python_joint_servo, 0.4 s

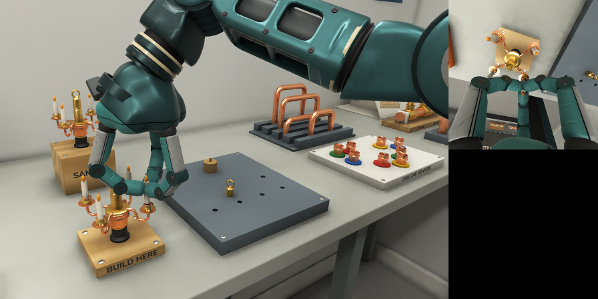R joints -10 14 93 31 -81 130, 481 131 75, 0 0 -100, -45 -89 0, 3, tips 0 -10 136, 8 5 136, -9 5 136. Torso joints 825. Camera 164 362 286, 60 -72 -36, -76 -65 4
arm.servo_j([-0.181, 0.237, 1.626, 0.546, -1.416, 2.264])
arm.gripper.move(0.003)
arm.move_thumb(0.000, -0.010, 0.136)
arm.move_index(0.008, 0.005, 0.136)
arm.move_middle(-0.009, 0.005, 0.136)
torso.move(0.825)

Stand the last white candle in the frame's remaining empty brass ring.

arm.servo_j([-0.181, 0.235, 1.603, 0.548, -1.393, 2.250])
arm.gripper.move(0.000)
arm.move_thumb(0.000, -0.007, 0.134)
arm.move_index(0.004, 0.002, 0.132)
arm.move_middle(-0.004, 0.002, 0.132)
